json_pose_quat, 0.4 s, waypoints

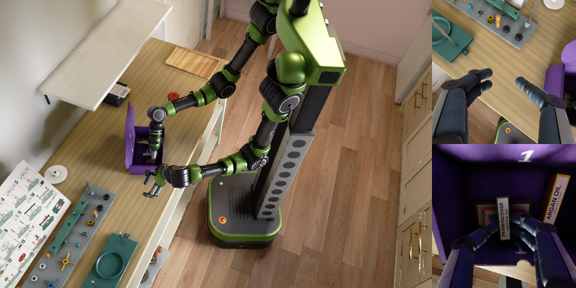R 568 88 909, 14 1 -99, 11 -99 0, 14, tips 0 -15 145, 12 16 147, -12 15 146. L 569 329 1002, 58 10 -81, 18 -98 0, 39, tips 0 29 145, 12 -28 146, -12 -28 146. Base. Camera 420 1127 2434, -9 -59 -80, -100 3 9
{"right": {"position": [0.568, 0.088, 0.909], "rotation": [0.001, -0.996, -0.054, -0.070], "gripper": 0.014, "thumb": [0.000, -0.015, 0.145], "index": [0.012, 0.016, 0.147], "middle": [-0.012, 0.015, 0.146]}, "left": {"position": [0.569, 0.329, 1.002], "rotation": [0.026, -0.947, -0.085, -0.307], "gripper": 0.039, "thumb": [0.000, 0.029, 0.145], "index": [0.012, -0.028, 0.146], "middle": [-0.012, -0.028, 0.146]}, "base": [0.000, 0.000, 0.000]}

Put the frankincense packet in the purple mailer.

{"right": {"position": [0.567, 0.087, 0.908], "rotation": [0.002, -0.996, -0.054, -0.071], "gripper": 0.000, "thumb": [0.000, -0.005, 0.141], "index": [0.012, 0.007, 0.143], "middle": [-0.012, 0.007, 0.143]}, "left": {"position": [0.569, 0.330, 1.002], "thumb": [0.000, 0.028, 0.146], "middle": [-0.012, -0.027, 0.146]}}
